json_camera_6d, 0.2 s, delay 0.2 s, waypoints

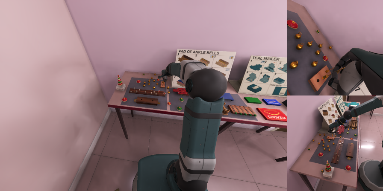R 179 -135 839, 11 59 80, -12 -79 60, 0, tips 18 39 106, 19 52 108, 6 44 69. Base. Camera 579, 0 -70 -72
{"arm": {"position": [0.179, -0.135, 0.839], "rotation": [-0.987, 0.157, 0.016, -0.115, -0.789, 0.604], "gripper": 0.000, "thumb": [0.018, 0.039, 0.106], "index": [0.019, 0.052, 0.108], "middle": [0.006, 0.044, 0.069]}, "base": [0.000, 0.000, 0.000]}

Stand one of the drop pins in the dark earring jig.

{"arm": {"position": [0.137, -0.133, 0.783], "rotation": [-0.988, 0.153, 0.013, -0.114, -0.790, 0.603], "gripper": 0.000, "thumb": [0.018, 0.041, 0.105], "index": [0.019, 0.050, 0.106], "middle": [0.006, 0.044, 0.069]}, "base": [0.000, 0.000, 0.000]}
